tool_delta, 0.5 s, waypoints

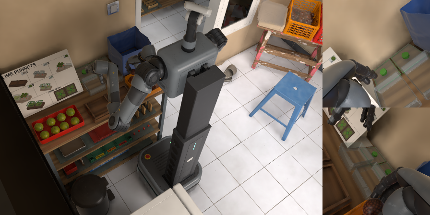R -68 1568 1363, 2 100 -9, -89 6 45, 33, tips 17 21 123, 26 71 125, 6 70 125, -14 42 56. L -286 1537 1284, 1 100 1, 59 0 -81, 96, tips 17 13 122, 29 -106 123, 6 -107 125, -18 -107 121. Base. Camera 1726, 6 82 57, 100 -7 0

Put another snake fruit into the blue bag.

R453568384529511503485t501513497i499493499m500493498r500500501 L500500500t500500500i500500500m500500500r500500500 B500500500
